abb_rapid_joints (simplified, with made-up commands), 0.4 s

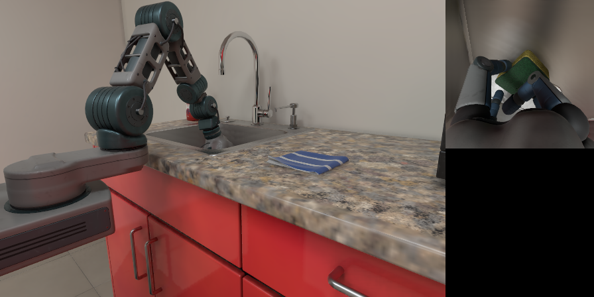R joints 4 -22 29 122 12 15 -52, 611 42 763, 27 -12 -96, 42 91 0, 52, tips 0 -34 159, -23 0 98, 0 36 159, -68 0 157. Torso joints 524. Camera -50 -664 1096, 65 72 -23, 74 -68 -3
MoveAbsJ [4.0,-22.0,29.4,122.3,12.0,15.2,-51.7], v10, fine, tool0;
g_MoveTo 51.9;
Set_thumb [0.0,-34.4,158.6];
Set_index [-23.5,0.0,98.2];
Set_middle [0.0,36.5,159.0];
Set_ring [-68.3,0.0,157.3];
Set_torso [524.1];

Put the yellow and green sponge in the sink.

g_MoveTo 95.6;
Set_thumb [0.0,-59.8,157.4];
Set_index [-23.4,0.0,98.1];
Set_middle [0.0,55.9,157.8];
